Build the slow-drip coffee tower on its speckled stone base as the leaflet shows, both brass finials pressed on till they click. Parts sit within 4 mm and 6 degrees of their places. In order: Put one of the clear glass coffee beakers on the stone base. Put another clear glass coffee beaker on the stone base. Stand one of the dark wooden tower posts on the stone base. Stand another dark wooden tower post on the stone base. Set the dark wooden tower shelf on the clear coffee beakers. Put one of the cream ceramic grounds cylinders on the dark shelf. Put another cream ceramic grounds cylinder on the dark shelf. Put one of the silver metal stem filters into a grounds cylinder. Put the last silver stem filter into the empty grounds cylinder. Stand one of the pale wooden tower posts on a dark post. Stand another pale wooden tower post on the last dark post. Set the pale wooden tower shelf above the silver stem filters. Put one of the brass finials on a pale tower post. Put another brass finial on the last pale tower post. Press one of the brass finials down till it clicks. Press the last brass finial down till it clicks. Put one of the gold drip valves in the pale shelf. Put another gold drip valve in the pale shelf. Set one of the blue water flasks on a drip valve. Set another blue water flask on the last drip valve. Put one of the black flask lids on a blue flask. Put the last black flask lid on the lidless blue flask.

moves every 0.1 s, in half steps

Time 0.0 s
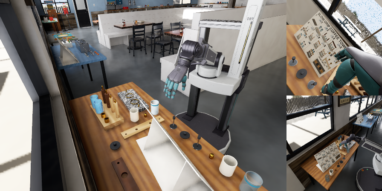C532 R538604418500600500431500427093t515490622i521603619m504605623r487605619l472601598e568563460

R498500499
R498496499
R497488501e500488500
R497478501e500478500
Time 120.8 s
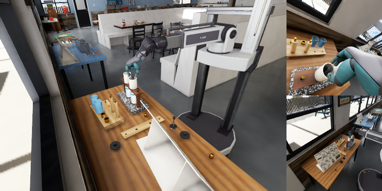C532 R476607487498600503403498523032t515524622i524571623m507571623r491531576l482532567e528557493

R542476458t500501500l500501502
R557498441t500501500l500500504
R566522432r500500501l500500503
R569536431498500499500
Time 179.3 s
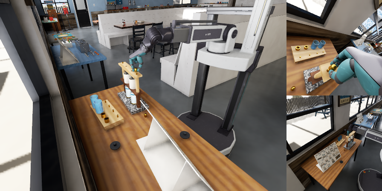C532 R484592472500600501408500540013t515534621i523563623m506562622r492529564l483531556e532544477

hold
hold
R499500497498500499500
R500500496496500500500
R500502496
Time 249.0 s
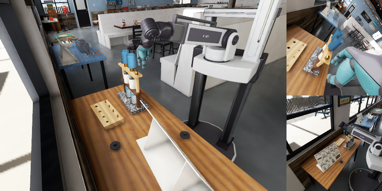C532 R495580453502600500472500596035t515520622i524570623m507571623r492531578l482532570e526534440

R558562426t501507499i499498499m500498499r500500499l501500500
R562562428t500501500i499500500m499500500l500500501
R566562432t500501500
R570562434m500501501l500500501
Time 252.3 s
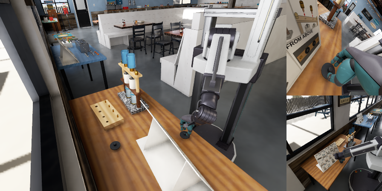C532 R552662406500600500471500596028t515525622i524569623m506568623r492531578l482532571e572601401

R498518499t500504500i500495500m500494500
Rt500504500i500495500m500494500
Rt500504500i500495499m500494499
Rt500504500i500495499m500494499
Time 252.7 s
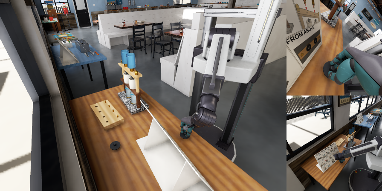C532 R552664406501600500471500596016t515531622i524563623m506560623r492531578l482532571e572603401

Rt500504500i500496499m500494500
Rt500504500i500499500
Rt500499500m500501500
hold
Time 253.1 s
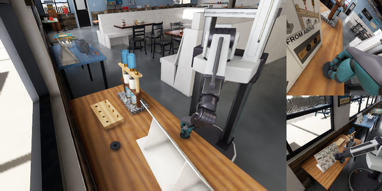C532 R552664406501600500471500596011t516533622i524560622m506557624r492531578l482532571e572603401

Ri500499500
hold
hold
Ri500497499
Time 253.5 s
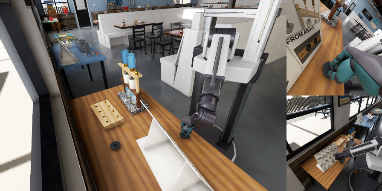C532 R552664406501600500471500596013t515531622i524559622m506559623r492531578l482532571e572603401

Ri500495499
hold
Rt500504499i499505501m500499499
Rt501510498i499504501m500496499r500499497l501500498
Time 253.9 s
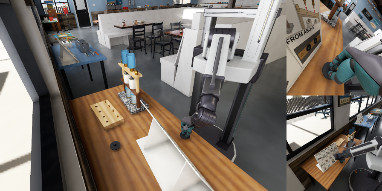C532 R552664406501600500471500596012t515531622i524558622m506558623r492531578l482532571e572603401

Rt500508498m500497499r500499496l502499497
Ri500499500m500496499r500499496l502499496
Rt500505498i499497499m499495498r500499496l501499496
Rt500506498i499496499m499494498r500499496l501499496
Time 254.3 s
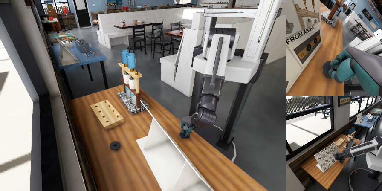C532 R552664406501600500471500596009t516534622i524560622m506558623r492530574l483531566e572603401

Rt500507498r500499496l501500496
Rt500508498m500495498r500499496l501500496
Rr500499496
Rr500499496l501500497
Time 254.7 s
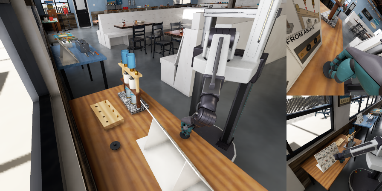C532 R552664406501600500471500596008t516535622i523560622m506557623r492529569l483530561e572603401

R497498501r500499496
R497482501
R497462501t499508497r500500497l500501498
R491434505
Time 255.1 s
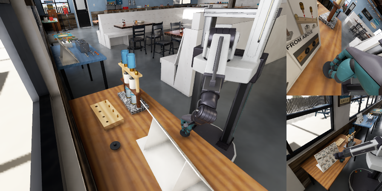C532 R552659406501600500471500596008t515535622i523560622m506557623r492528566l483531558e572600402

R482412509502498501500r500500497
R468406520502496501500t500509497m500494497r500501498
R452412530501496498500t500510496i500496499r500501498l501500500
R439420539
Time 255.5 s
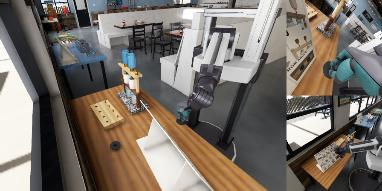C532 R544639411501600500469500595008t515535622i524560622m506557623r492529564l483531557e568584406

R429428546500498500500
R424432547501496503500m499493497
R424434547501496503500
R424434547502496501500
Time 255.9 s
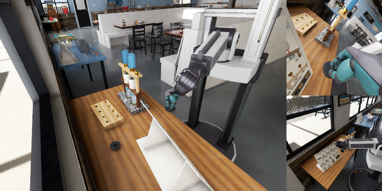C532 R529624421501600500467501594008t515535621i524560622m506556622r493529564l483531557e557571415

R424434547502496501500
R425434548
R426434551501496503500
R428432552
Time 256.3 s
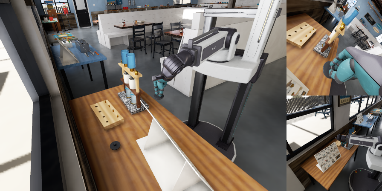C532 R514610432501600500464501593008t515535621i524560622m505556622r493529564l483531557e545560424

R432432554502496501500
R434432557502496501500
R437430561
R441428562501496503500
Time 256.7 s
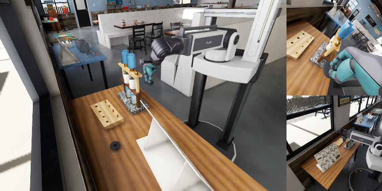C532 R501595445502600500462501593007t515535621i524560622m505556622r493529564l483531557e535548434

R445430562
R450430567502496501500
R453428569
R455428569502496501500
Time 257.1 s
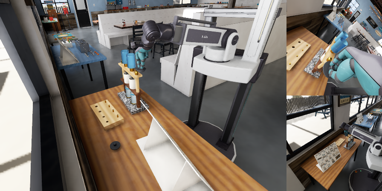C532 R491579459501600500460501592007t515535621i524560622m505556622r493529564l483531557e527535445

R457428570
R459430571502496501500
R461430572
R461430572502498501500
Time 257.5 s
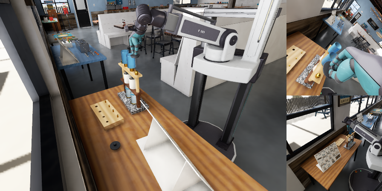C532 R482564475501600500458501591007t515535621i524560622m505556622r493529564l483531557e520523458

R460436569502496501500
R462468564
R469504554502498501500
R481528531
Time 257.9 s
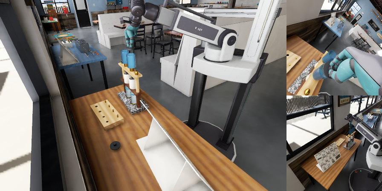C532 R476559488502600500456501590007t515535621i524560622m505556622r493529564l483531557e514516469

R491536509
R499524497t499509497i499495499
R499508497
hold
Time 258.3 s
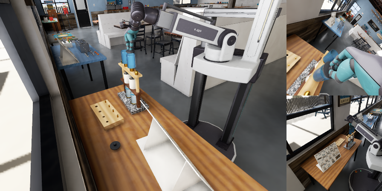C532 R475563489501600501456500590007t515535621i524559622m505556622r493529564l483531557e514521470

hold
hold
Rt499508497i499497499m500495497
R500500496t499506498i499498500m501496498
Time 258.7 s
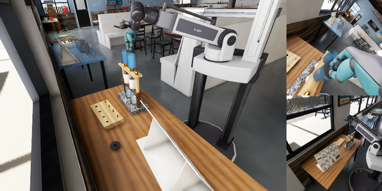C532 R475563489501600501456500590008t514535621i524559622m506556622r493529564l483531557e514521470

R500502496r499500499
hold
Rt500507498
hold
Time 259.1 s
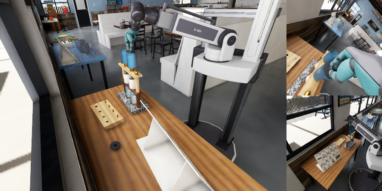C532 R475563488501600501456500590009t514534622i523559622m507557622r492529564l483531557e514521470

hold
R500502500500500504500t500508498m499495498
R500504500501500507500
R501506498500500504500t501509497
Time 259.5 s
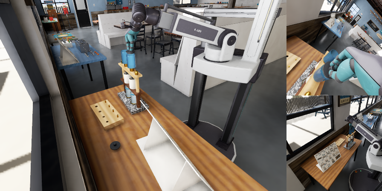C532 R476564488498600501456498590008t514535622i523559622m506557622r492529564l483531557e515522470

R499506497m500494497
R498508499i499497499
R498512499
R498514499
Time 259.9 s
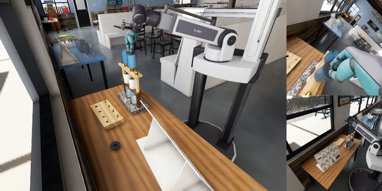C532 R476566488498600501456498590008t515535622i523560622m507556622r492529564l483531557e516523470

R499514497
hold
hold
R498502499t500510497i500496499
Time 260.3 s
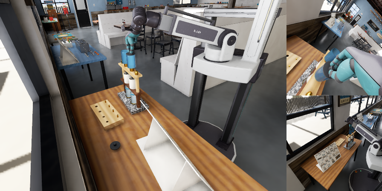C532 R476568488498600501456498590008t515535622i523560622m507556622r492529564l483531557e516525470

hold
hold
Rt500510496m499494497
Rt500505499i499498500m500497499
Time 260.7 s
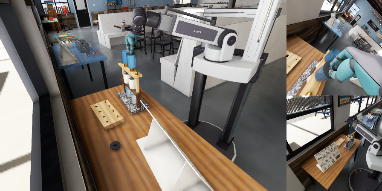C532 R476568488498600501456498590008t515535622i524560622m506557622r492529564l483531557e516525470

Rt500499500i499500500m501500500r500500501l500500501
Ri500501500m500501500r500500501l501500500
R498502499t500499500r500500499l501500500
Ri500501500m500501500r500500499l500500499
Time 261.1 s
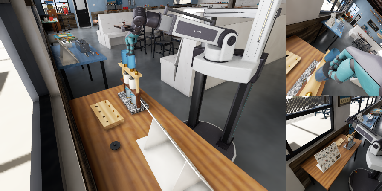C532 R476568489498600501456498590011t515533622i524561623m506558622r492529565l483531557e516525470

R499500497t500499500i500501500m500501500
Rt500495500i500505500m500505500r500500501l500500501
Rt500491500i500510500m500511500r499501505l500500506
Ri500510500m500511500r499501506l500499508
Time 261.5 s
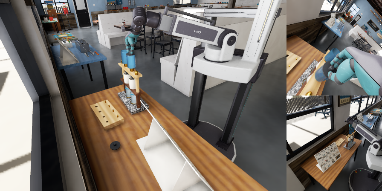C532 R476568488498600501456498590025t515527622i523568623m507566623r492529568l482531560e516525470

Rl500501507
Ri500502500r500501503l500501504
R498490499r500501503
R498474499i500499500r500501503l500501502
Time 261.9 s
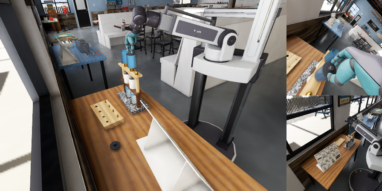C532 R476566488498600501456498590032t515524622i523572623m507571623r492530573l482531565e516524470

R495460487500492500500r500501503l500501502
R492454467500480500500r500501503l500501502
R487478449500470500500r500500503l500501505
R485520435500464500500
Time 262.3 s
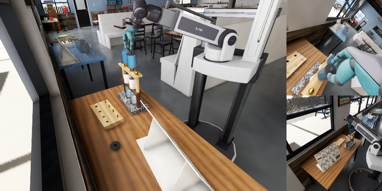C532 R474560481498600500442498581032t515524622i523571623m507571623r492531577l482532568e516518467

R482552427500462500500
R483564425500462500500
R483568425498462499500
R484568428498462499500
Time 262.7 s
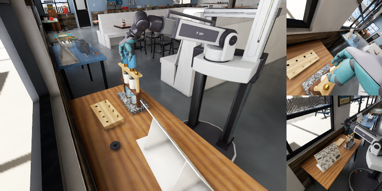C532 R470574465499600500421499562032t515524622i523571623m507571623r492531578l482533570e518528460

R484566428500462500500
R483566430500462500500
R482566427498462499500
R482566427497462501500
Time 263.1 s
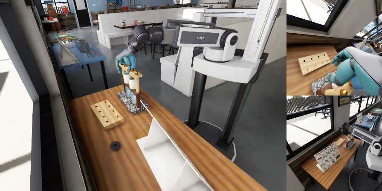C532 R466588450499600500407499538032t515524622i523571623m507571623r492531578l482533570e517539454

R484568428497462501500
R484568428498462499500
R484566428500462500500
R484566428500462500500
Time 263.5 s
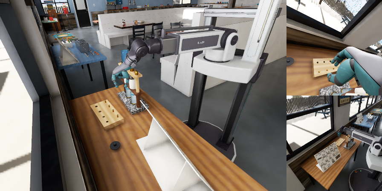C532 R463602435499600501401499511032t515524622i523571623m507571623r492531578l482533570e514551447

R483568430498464499500
R481568429498464499500
R482566427497462501500
R484566428497462501500
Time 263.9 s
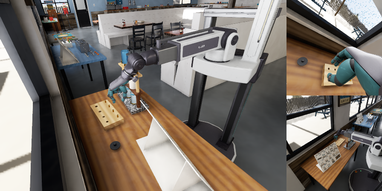C532 R459616420500600500401500483032t515524622i523571623m507571623r492531578l482533570e509562440

R483568430500462500500
R483568430500462500500
R483568430498462499500
R483568430498462499500
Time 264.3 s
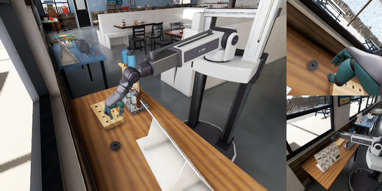C532 R456630405500600501410500457032t515524622i523571623m507571623r492531578l482533570e502574433

R484570432498462499500
R486574438498462499500
R489578450500464500500
R490578466499468502500
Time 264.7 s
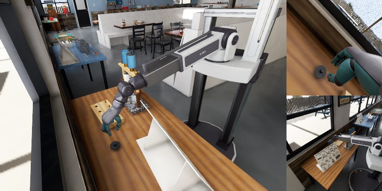C532 R453646393500600501425501434032t515524622i523571623m507571623r492531578l482533570e493587426

R494570481497476501500
R497554492498486499500
R500534500
hold
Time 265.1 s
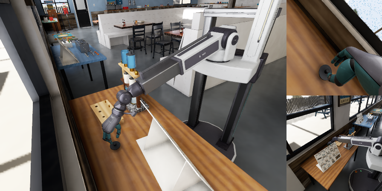C532 R453655391500600501431500428032t515524622i523571623m507571623r492531578l482533570e490597425

hold
R498500499
hold
R498512499
R499532502
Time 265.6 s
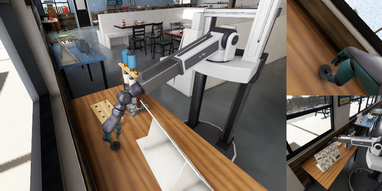C532 R453657391500600500431500428032t515524622i523571623m507571623r492531578l482533570e490599425

R499542502t500504500i500498500m500497500
R499540502t500506500i500496500m500496500
R500528500m500496500
Rt500505500i500496500m500496500
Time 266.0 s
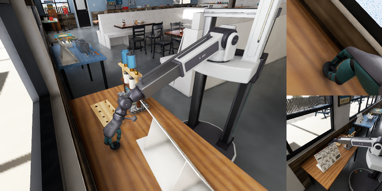C532 R453664391500600500431500428024t515529622i523568623m507567623r492531578l482533570e490605425

Rt500505500i500496500m500496500
Rt500505500i500496500m500496500
Rt500505500i500496500m500496500
Rt500504500i500496500m500496501
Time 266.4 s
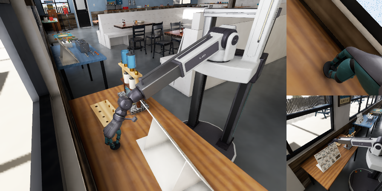C532 R453665391500600500431500428013t515534622i523563623m507562623r492531578l482533570e490606425

Rt500504499i500496499m500496500
R498502499t500500499i500496499m499500500
Rt500502499i500499500m500498499
Rt500507498i500499500m500496499r500500498l501500499
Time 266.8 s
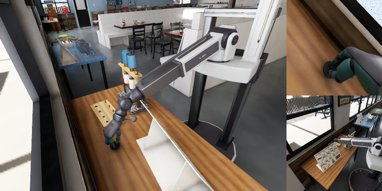C532 R453665391500600500431500428011t515535622i524561622m506561623r492531578l482533570e490606425

Rt501510497i499497500m500495498r500499496l501499496
Rl502499496
Ri499496499m499495498r500499496l502499496
Rt501509497r500499496l501500496
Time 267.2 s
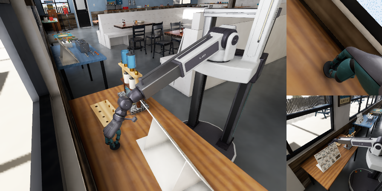C532 R453665391500600500431500428009t515536622i523561623m506560623r492530574l483531566e490606425

Rr500499496l501499496
Rm500495498r500499496l501499496
Rt501508497r500499496l501500496
R499500502
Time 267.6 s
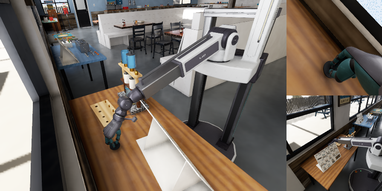C532 R453665391500600500431500428008t515537622i523561622m506559623r492529570l484531560e490606425

Rr500499496l500500498
hold
hold
R500482500t500508497r500500497
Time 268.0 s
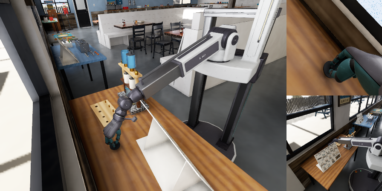C532 R453665391500600500431500428008t516537622i523561622m506559623r492528567l483531558e490606426

R500460504
R495438524
R491422547500502500500
R488416565
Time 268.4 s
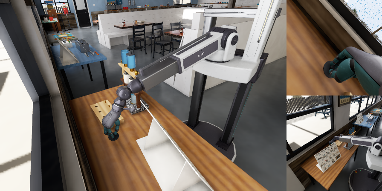C532 R452650398500600500430500428008t515537622i523561622m506559623r492528566l483531558e490595430

R487420574500504500500t500509497i499495499r500501498
R485424577t500510497m500494498l500501500
R486424580500504500500t501511496i499494498m500493497
R486424580i499494499r499500498
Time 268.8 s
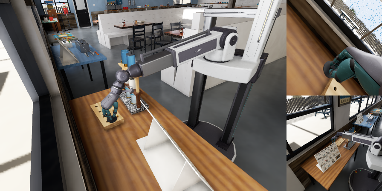C532 R449633415499600500428499430008t515536622i523560622m506559623r492529565l483531557e490580445

R487424578500502500500l501500500
R487424578501504498500
R487426578
R490426580502504501500
